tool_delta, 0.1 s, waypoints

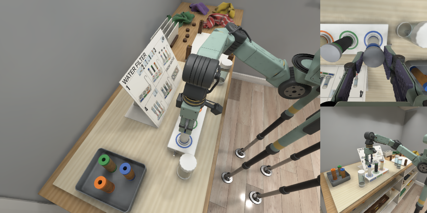R 88 490 279, 0 100 0, -37 0 -93, 41. Base. Camera 685, -2 81 59, 100 2 0

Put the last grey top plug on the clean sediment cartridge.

R500499514500499500490 B500500500
